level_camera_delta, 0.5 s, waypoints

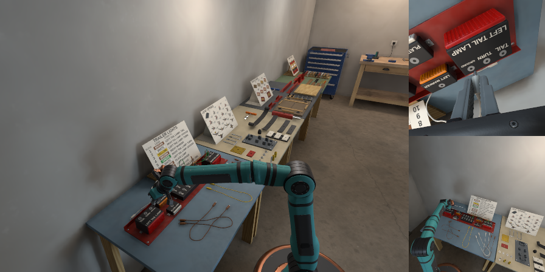R -266 889 894, -45 87 18, -65 -18 -74, 11. Base. Camera 1859, -1 49 87, 100 1 0

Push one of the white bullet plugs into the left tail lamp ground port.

R478550521538487519489 B500500500
